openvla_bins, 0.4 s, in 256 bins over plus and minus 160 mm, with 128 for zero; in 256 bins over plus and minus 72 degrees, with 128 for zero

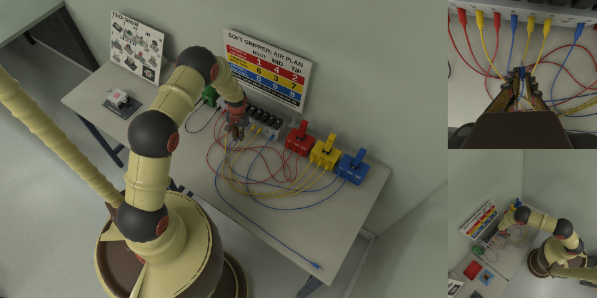R 71 -58 1439, 9 52 85, 88 37 -31, 12. Base. Camera 2135, -9 -52 -85

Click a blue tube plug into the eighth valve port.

191 135 133 129 134 138 0 128 128 128
